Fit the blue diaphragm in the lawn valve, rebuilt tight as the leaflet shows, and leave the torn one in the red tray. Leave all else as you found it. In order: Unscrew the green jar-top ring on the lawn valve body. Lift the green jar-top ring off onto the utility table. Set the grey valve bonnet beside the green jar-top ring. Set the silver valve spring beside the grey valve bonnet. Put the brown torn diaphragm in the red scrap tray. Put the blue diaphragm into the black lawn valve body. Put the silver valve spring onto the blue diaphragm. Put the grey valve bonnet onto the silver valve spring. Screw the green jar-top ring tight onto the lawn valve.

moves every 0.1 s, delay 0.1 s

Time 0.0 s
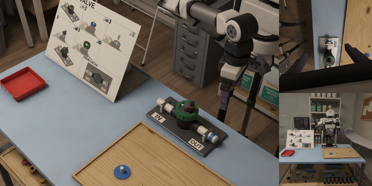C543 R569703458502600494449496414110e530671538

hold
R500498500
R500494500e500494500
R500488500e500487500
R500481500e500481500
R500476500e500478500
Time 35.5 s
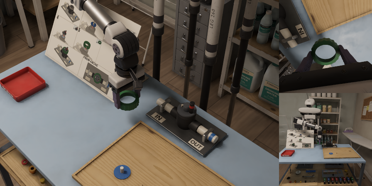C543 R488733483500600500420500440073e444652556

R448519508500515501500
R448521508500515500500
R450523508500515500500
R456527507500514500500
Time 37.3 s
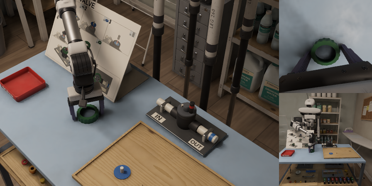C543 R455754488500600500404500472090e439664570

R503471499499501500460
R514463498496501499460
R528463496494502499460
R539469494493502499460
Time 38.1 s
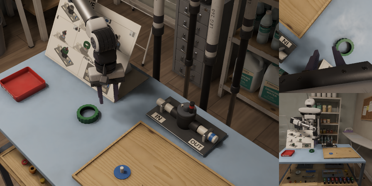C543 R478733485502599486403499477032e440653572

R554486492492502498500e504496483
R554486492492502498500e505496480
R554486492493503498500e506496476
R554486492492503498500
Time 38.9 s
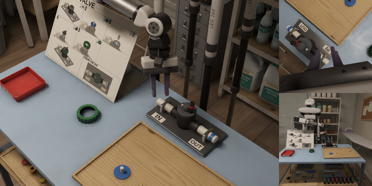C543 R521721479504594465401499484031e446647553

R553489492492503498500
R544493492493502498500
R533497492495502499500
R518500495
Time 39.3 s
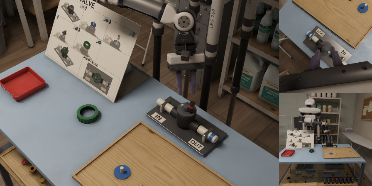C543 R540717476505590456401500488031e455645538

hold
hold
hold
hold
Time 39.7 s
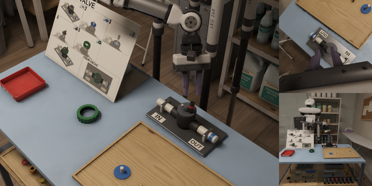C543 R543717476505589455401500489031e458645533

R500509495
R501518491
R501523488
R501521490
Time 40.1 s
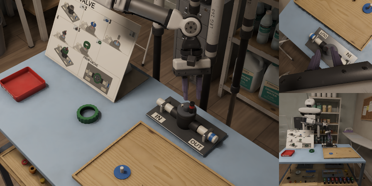C543 R543722473505589455401500488031e459648532

R500513494
hold
hold
R500500500500500500469
hold
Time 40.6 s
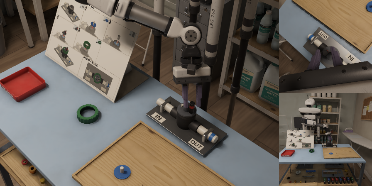C543 R543727471505589455401500488031e460651529

hold
hold
hold
hold
hold
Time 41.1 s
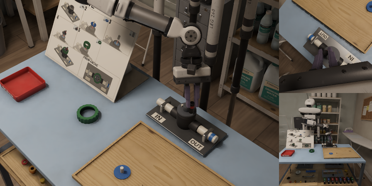C543 R544727471505589455401500488015e460651529

hold
R500485500
R499472500
R492469499500502500500
R482478498500505500500
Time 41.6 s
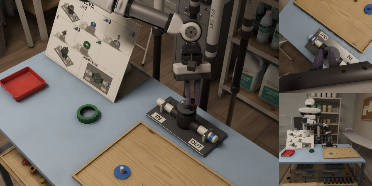C543 R543721471505589455401500488015e460648531

R465492495500508500500
R452503494500510500500
R445512493500511500500e479505531
R444515493500511500500e482506529
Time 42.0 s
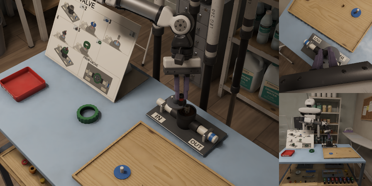C543 R531717469501589455400500498015e454646539

R445516493500511500500e484508527
R445516494500511500500e487507525
R445516493500511501500e488508523
R445516493500512501500e490510519
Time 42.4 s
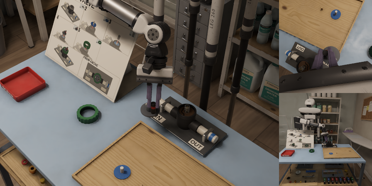C543 R509723466495589455401501513015e447649550

R446516494500512500500e491510518
R446516494499512500500
R446517494499511500500
R447520494500511501500
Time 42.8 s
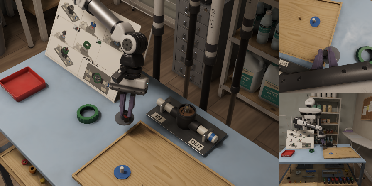C543 R487730463487589457404500529015e443653558

R454524495500511501500
R463528496500510500500
R478526498500506500500
R491521499
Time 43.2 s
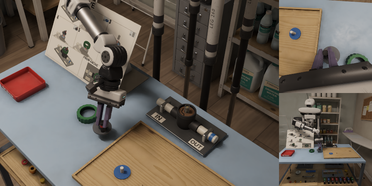C543 R469739460481589459410500543015e441660561

R500511500
hold
hold
hold
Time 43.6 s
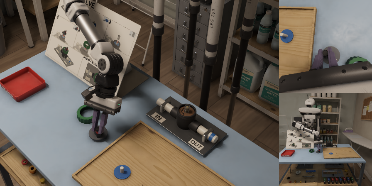C543 R466744460480589459411500545015e441663560

R501502500500500500516
hold
hold
hold
hold
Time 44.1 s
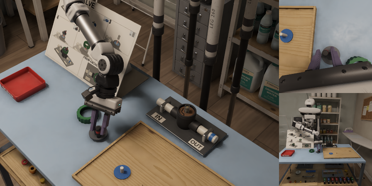C543 R466745460480589459411500545031e441663560

hold
R502492503
R505480509
R514471514500497500500
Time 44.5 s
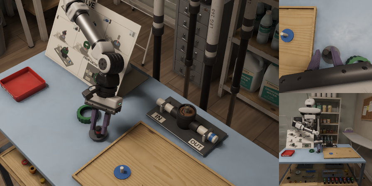C543 R467743461480589459411500545031e441663560

R528471515500493500500e501478509
R542477514500489500500e503481502
R551484512500488500500e504485495
R555488512501487500500
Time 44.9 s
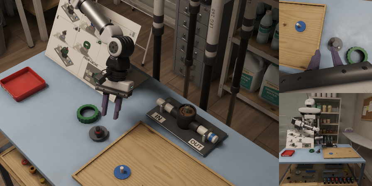C543 R479732467484589457406500535031e441655564

R557490511501487499500
R557491511500487499500
R557492511500487500500
R557491510500487500500
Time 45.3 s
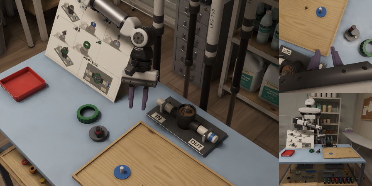C543 R502728472492589455402500518031e443652559

R558491510500487500500
R557492510500487500500e515494469
R557493510500487500500e517495467
R552495508501489499500e518497468
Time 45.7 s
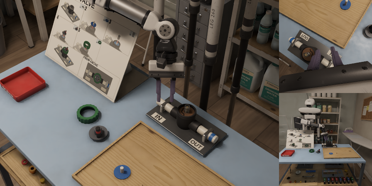C543 R525725477500589454400500500031e448650548

R543499506501491499500
R528501503500493500500
hold
R503500500
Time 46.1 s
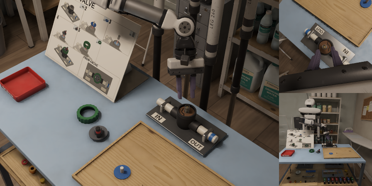C543 R540724479505589455401500488031e455649536

hold
hold
R500510495
R500519491
R501523489
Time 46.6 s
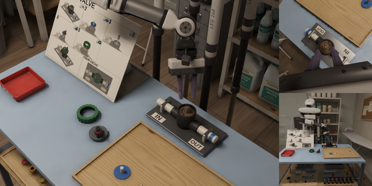C543 R540725478505589455401500488031e455650535

R501520490
R501513494
hold
hold
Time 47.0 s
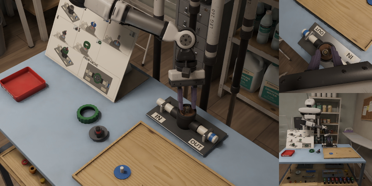C543 R540733475505589455401500488031e457656532

R500499500500500500469
hold
hold
hold
hold
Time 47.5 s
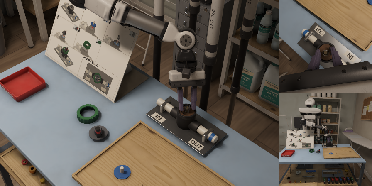C543 R541733475505589455401500488023e457656532

hold
hold
hold
R500486500
R498474500500501500500
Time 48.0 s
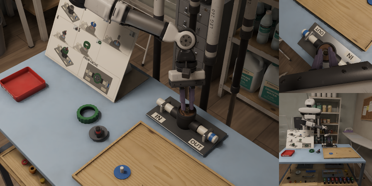C543 R541733475505589455401500488016e457656532

R486475501500504500500
R473488502500507500500
R457501502500510500500e481497531
R448510502500512500500e480500535
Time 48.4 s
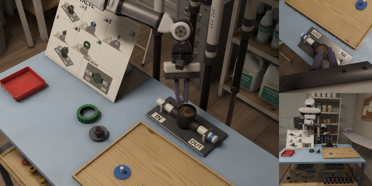C543 R533725475502589455400500494016e454651537

R443516503500513500500e480504537
R443519504500513500500e482508536
R444520504500513500500e484508535
R444520503500514500500
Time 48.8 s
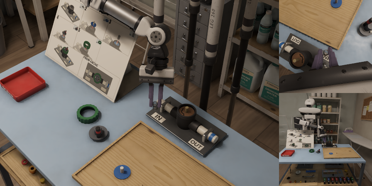C543 R511732476495589455401500512016e446652551

R444521503500514500500
R445523504500513501500
R451528504500513501500
R461531503500512500500
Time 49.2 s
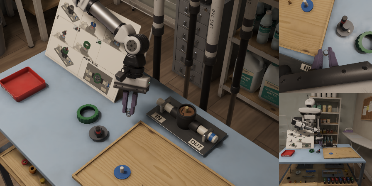C543 R489740477486589457405500530016e441657564

R477529501500508500500
R490522500
R499512500
hold
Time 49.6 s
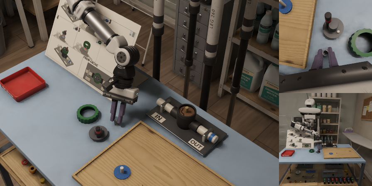C543 R481751477482589458408500539016e439665567

hold
R501503501501500500515
hold
hold
hold
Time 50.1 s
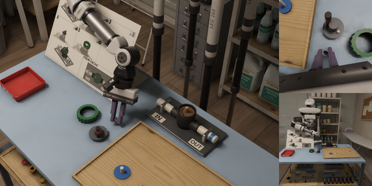C543 R481751477482589458408500539017e439665566

hold
R500499500
R500497501
R502486505500499500500e500486505
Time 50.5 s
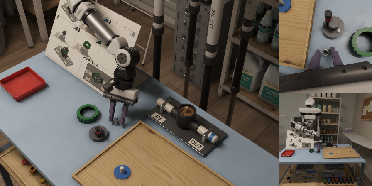C543 R481752477482589459408500539031e439666566

R507474509500498500492e500478509
R520468509500494500500e501476506
R535470507500490500500e504480496
R546475503500488500500e506484485
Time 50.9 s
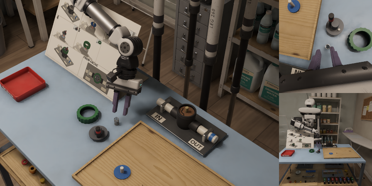C543 R486742480484589457406500534023e439659569

R552480500500487500500e507488477
R554483498500487499500e509492471
R555483497500486499500
R555484497500487500500
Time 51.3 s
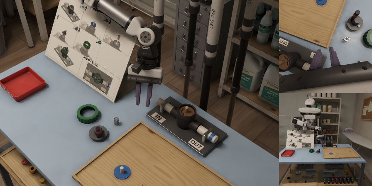C543 R506733481493589455401500517023e442653560

R555484498500487500500
R555485498500487500500
R553486497499487500500
R545491496499489500500
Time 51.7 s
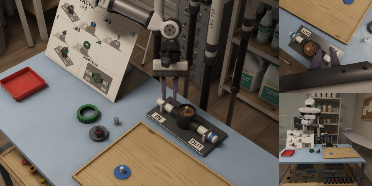C543 R528727480500589454400500499023e449651546

R533496496500491499500e515498477
R518499497
hold
hold
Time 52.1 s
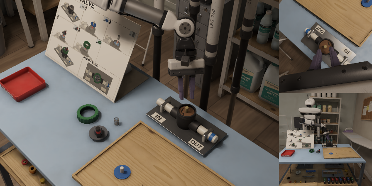C543 R540725479506589454401500488023e455650536

hold
hold
R500510495
R501519490
